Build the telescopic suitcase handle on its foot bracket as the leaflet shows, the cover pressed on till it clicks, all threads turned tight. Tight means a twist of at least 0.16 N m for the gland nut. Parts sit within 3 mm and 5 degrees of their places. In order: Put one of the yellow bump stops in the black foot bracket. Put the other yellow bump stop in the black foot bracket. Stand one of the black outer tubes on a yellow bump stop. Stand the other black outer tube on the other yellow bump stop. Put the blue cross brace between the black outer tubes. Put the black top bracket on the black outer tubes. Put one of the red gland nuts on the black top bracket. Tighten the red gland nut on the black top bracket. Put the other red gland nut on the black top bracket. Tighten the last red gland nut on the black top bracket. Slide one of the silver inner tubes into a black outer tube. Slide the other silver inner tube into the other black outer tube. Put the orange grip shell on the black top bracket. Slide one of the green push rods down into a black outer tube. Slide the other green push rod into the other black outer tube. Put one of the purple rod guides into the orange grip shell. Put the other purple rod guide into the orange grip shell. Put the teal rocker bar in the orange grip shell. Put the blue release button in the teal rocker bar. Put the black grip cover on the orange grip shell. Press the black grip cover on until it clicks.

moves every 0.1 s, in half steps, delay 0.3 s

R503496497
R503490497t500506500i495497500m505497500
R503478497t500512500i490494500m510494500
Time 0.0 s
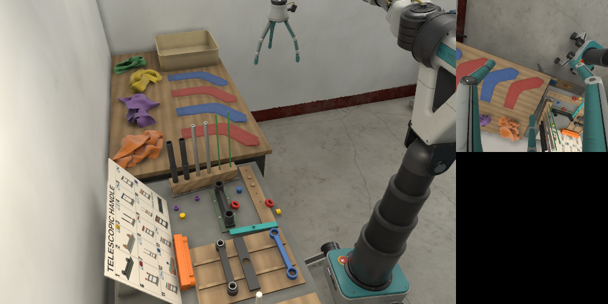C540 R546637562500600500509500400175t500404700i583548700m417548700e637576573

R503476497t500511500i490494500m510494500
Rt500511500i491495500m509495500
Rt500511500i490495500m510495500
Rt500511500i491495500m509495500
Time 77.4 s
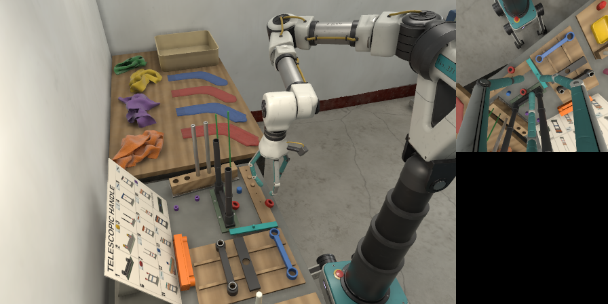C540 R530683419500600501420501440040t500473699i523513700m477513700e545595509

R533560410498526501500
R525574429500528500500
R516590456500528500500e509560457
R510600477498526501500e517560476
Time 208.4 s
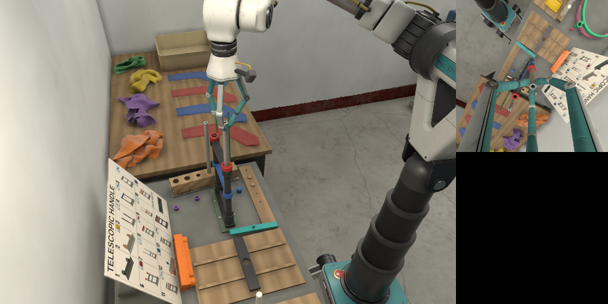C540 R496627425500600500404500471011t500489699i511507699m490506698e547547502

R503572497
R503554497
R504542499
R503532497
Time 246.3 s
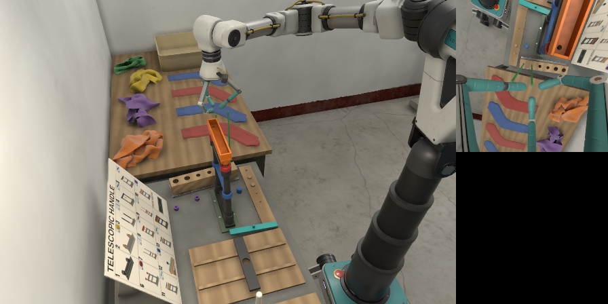C540 R487656485502600498400502502025t500483667i517510667m483510667e566591531

R503532497
R502524496
R503512497
hold
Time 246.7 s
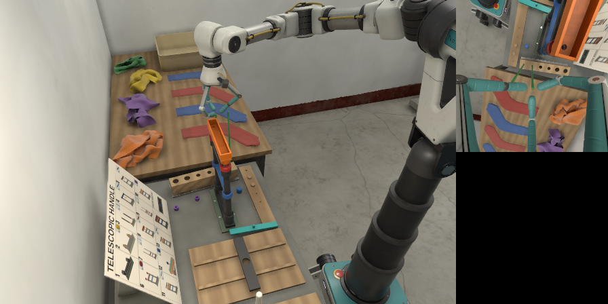C540 R487661485502600499400502502023t500482667i515509667m485509667e566593530

hold
Rt500504500i497498500m503498500
Rt500505500i496497500m504498500
Rt500505500i496497500m504498500
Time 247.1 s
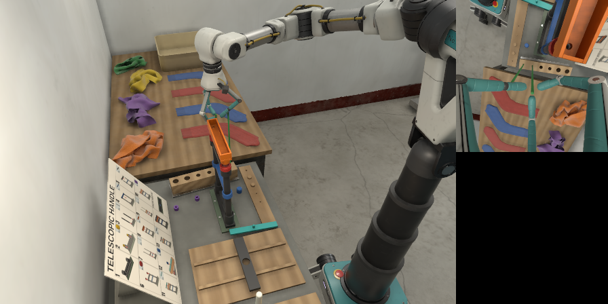C540 R487665485502600499400502502024t500482667i516509667m484509667e566594530

Rt500505500i496498500m504498500
Rt500505500i496498500m504498500
Rt500505500i496498500m504497500
Rt500505500i496498500m504497500
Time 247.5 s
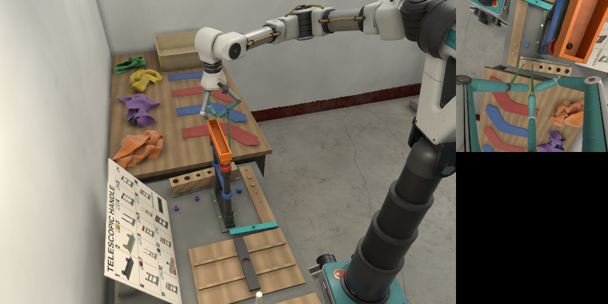C540 R487664485502600499400502502013t500487667i511506667m489507667e566594530

Rt500505500i496498500m504498500
Rt500501499i498499499m502499499
Rt500503497i495497496m505497496
Rt500506494i491495493m509495493
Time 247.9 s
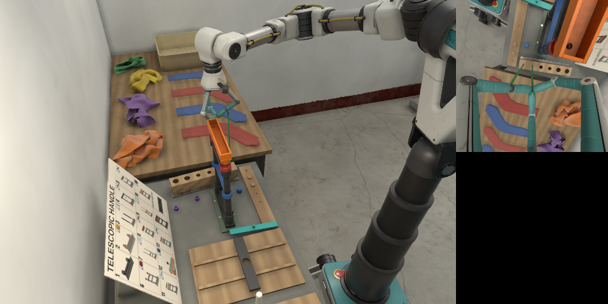C540 R487664485502600499400502502003t500493668i507504668m493504668e566594530

Rt500507495m509495494
hold
Rt500506497i492495495
hold
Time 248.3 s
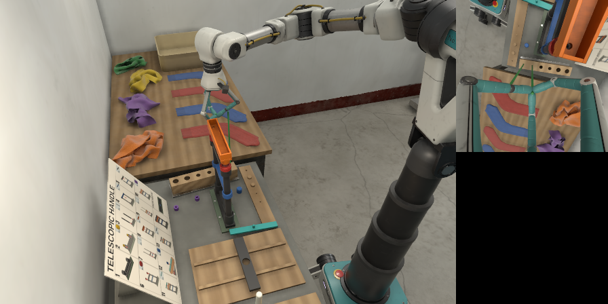C540 R487664485502600499400502502001t500494666i507504666m493504667e566594530

hold
R509484495
R514468492
R512448493
R508432494
R505414496
R503398497e490460503
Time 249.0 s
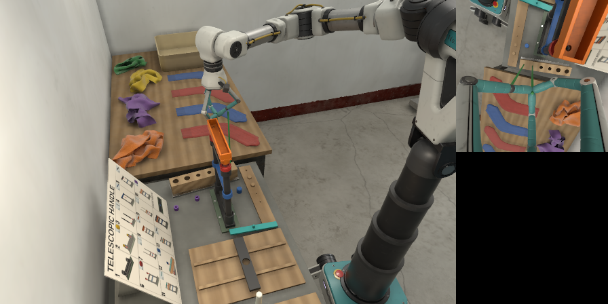C540 R488662484502600499400502502002t500494666i507504666m493504667e567593531

R503388497
R503384497
R503386497e486436501
R503386497e487420503
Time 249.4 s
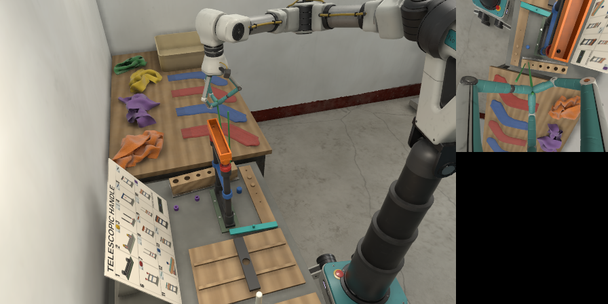C540 R489648484502600499400502502001t500494666i507504666m493504667e566589531

R502384499e494414505
R503384497e494412502
R503386495499498498500
R504386492e502404496
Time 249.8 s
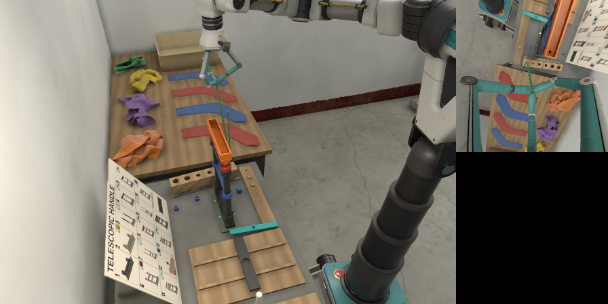C540 R489628484502600500400502502001t500494666i507504667m493504667e563577532

R506386482500496500500e502394490
R506384475500496503500e503388485
R510384461500492503500e505396478
R510386451500490503500e501404469
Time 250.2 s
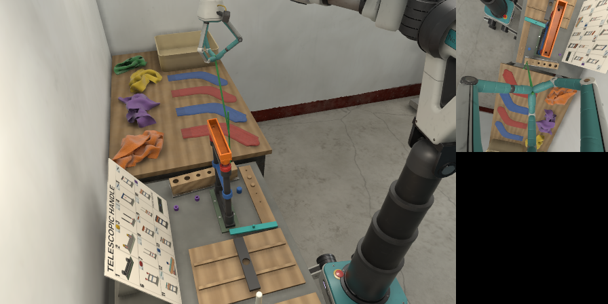C540 R489608483503600499400503501001t500494666i507504666m493504667e561562531

R513398436501488504500e500412464
R514414425501486504500e494430461
R517434412501484504500e489450460
R518452404499482506500e481468461
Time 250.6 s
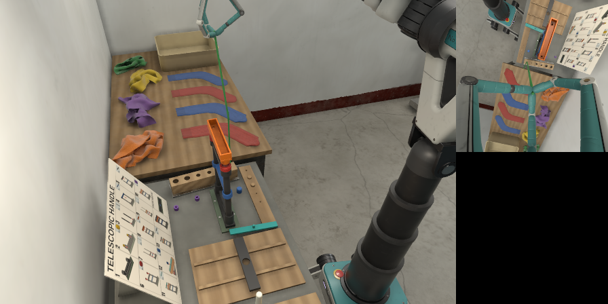C540 R490587478501600499400501497001t500494666i507504666m493504667e562542527

R517470397499480506500e480480462
R517486394498478507500t500505498i491496495m509496495e478486464
R518496395498478507500
R519498400498480507500
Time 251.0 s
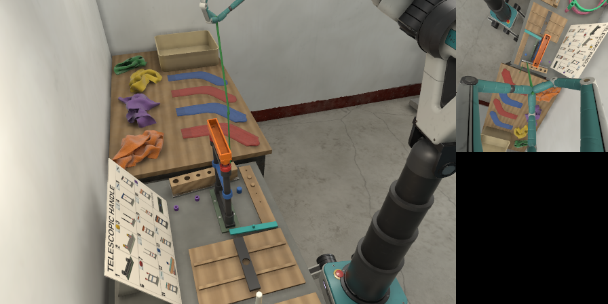C540 R492574463498600500401498487001t500494666i507504666m493504667e560531519

R519502405499482506500
R517506412499482506500
R514510425498484504500
R512512439498488504500
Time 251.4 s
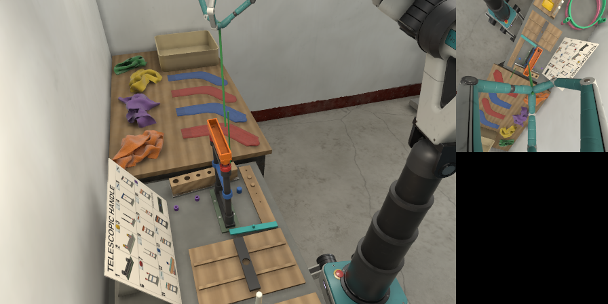C540 R494573444494600498404494474001t500494666i507504667m493504667e556528511

R509512454497492503500e492500486
R508510465498494501500
R507506477498494501500
R507502484
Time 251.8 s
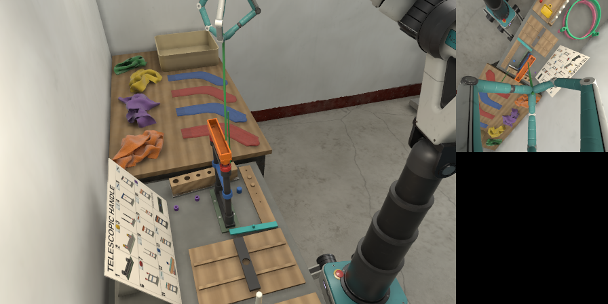C540 R496575430491600497407491465001t500494666i507504667m493504667e552527505

hold
hold
R503498497
hold
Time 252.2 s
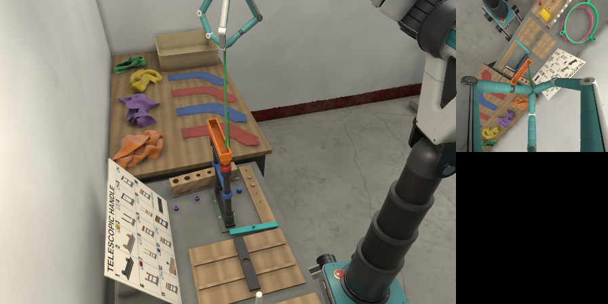C540 R496577426491599496408490461001t500494666i507504667m493504667e551527503

R503498497501500502500
hold
hold
hold
hold
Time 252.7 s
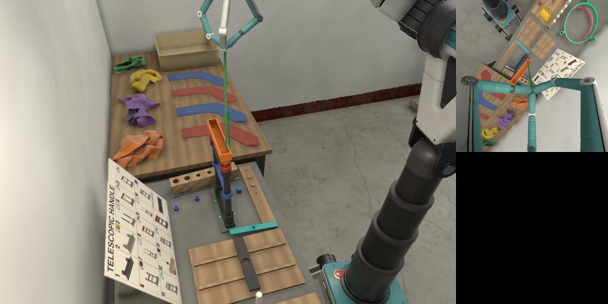C540 R496577425490599496408490461001t500494666i507504667m493504667e551527503

R503504497
R503510497
R503512497
R503510497m510497494
R503506497
